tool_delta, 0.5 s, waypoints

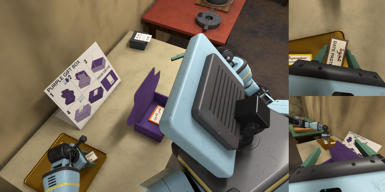R 151 707 671, -94 14 -32, -35 -37 86, 110. L -267 1025 400, 31 91 26, 63 0 -78, 58. Base. Camera 1107, 0 80 60, 100 0 0

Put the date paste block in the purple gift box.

R500500500 L683562549507501480497 B500500500
